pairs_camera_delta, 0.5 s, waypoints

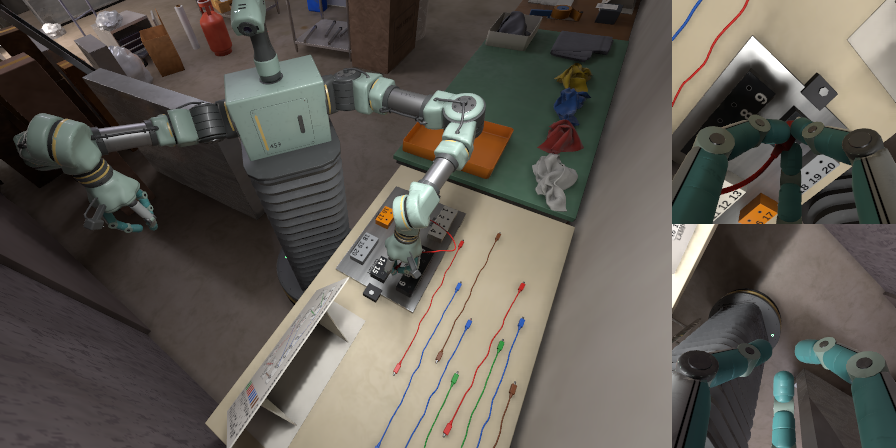R -447 -3 707, 11 59 80, -90 -29 33, 23, tips 0 -20 147, 17 9 146, -17 9 146. L 177 124 856, 3 64 77, -77 50 -39, 9, tips 0 15 147, 9 2 141, -14 -1 144. Base. Camera 947, -10 -59 -80

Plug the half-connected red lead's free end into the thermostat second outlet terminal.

R: position x=-1 y=+0 z=+0 grip=+1 thumb thumb_x=+0 thumb_y=+0 thumb_z=+0 index index_x=+0 index_y=+0 index_z=+0 middle middle_x=+0 middle_y=+0 middle_z=+0 | L: position x=-75 y=-93 z=+95 rotation rx=+16.9 ry=+23.8 rz=-6.5 grip=-9 thumb thumb_x=+0 thumb_y=-1 thumb_z=-1 index index_x=-17 index_y=+2 index_z=-10 middle middle_x=+17 middle_y=+2 middle_z=-8 | base forward=+0 left=+0 turn_left=+0.0
